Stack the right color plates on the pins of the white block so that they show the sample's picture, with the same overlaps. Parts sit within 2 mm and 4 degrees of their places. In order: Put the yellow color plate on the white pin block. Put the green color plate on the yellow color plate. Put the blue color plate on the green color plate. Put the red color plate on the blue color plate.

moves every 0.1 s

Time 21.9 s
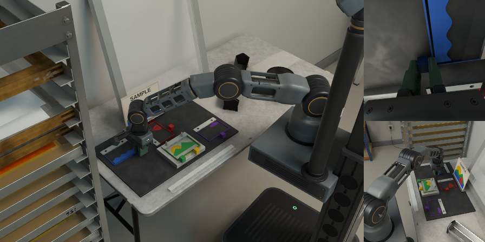C540 R466792547500600500432500573017e543708547

R500493500
R501484500
R507470500
R516462501
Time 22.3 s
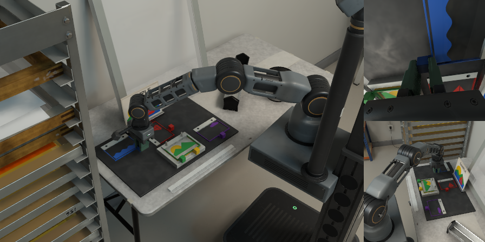C540 R468783547500600500432500573017e545702547

R530465501
R543477501
R554489502
R561496502
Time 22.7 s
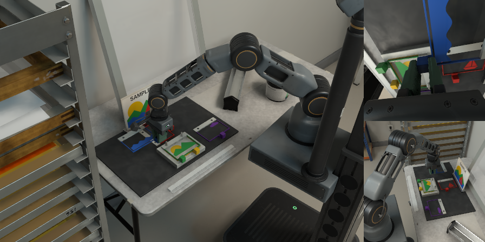C540 R487774548499600500432499573017e555678547

R564499502
R563500502
R560500502
R555500502
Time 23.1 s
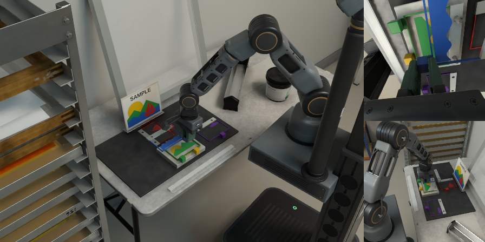C540 R514774549500600500432500573017e569662548

R543500501
R529500501
R515500500
R505500500
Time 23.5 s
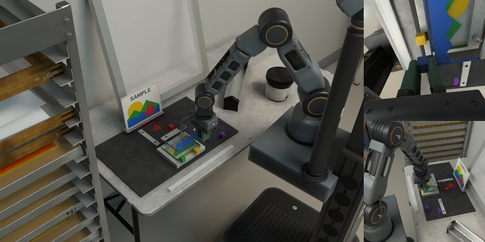C540 R525774549500600500432500573017e576657548

hold
hold
R501508500
R501515500
R500514500
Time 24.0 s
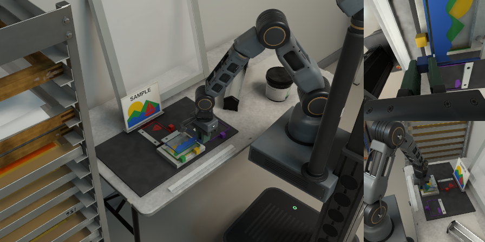C540 R525778549500600500432500573017e573659548

R500510500
R500508501
R500508501
R500508500
